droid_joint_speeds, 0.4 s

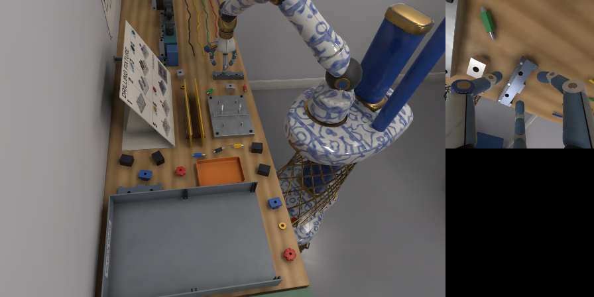R joints 50 45 -31 97 31 47 22, 208 -468 60, 0 0 -100, -46 -89 0, 67, tips 0 -42 146, 36 21 147, -36 21 147. Torso joints 591. Base. Camera 858 433 910, -38 -48 -79, -84 54 7

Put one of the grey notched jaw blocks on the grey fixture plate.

[0.05, 0.01, 0.02, 0.05, 0.01, -0.06, -0.08, 0.52, 0.000, 0.000, 0.000, 0.000, 0.000, 0.000, 0.000, 0.000, 0.000, 0.000, 0.000, 0.000, 0.000]
